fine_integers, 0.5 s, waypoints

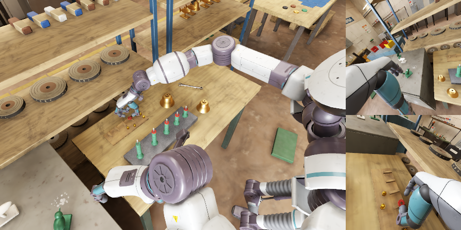R 925 -109 32, -16 8 -98, 92 37 -12, 19, tips 24 30 133, 25 86 135, 9 54 93. L 594 399 437, 0 -1 -100, -97 -24 0, 119, tips 21 14 152, 30 -130 154, 6 -130 154. Base. Camera 445 544 992, 20 -61 -77, -94 -34 3
92530,-10870,3206,-16700,-24480,353,1909,2416,3042,13348,2542,8573,13510,874,5410,9285,59362,39880,43705,24736,-19295,119,11900,2148,1365,15190,2992,-12960,15360,582,-13011,15449,0,0,0

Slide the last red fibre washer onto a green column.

92274,-10750,1606,-16836,-24747,-145,2007,2428,3023,13352,2545,8579,13506,876,5411,9297,59339,39820,43628,24741,-19296,115,11900,2148,1365,15190,2992,-12960,15360,582,-13010,15449,-33,-38,-1
